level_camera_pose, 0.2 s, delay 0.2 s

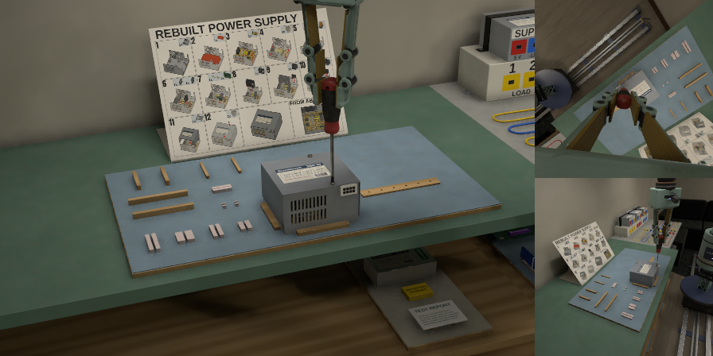R 92 534 1352, 1 100 -1, -88 1 48, 30. Base. Camera 816, -2 46 89, 100 3 0
R523634588501600499412501548030 B500500500

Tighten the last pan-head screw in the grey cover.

R523634589500600499460501592021
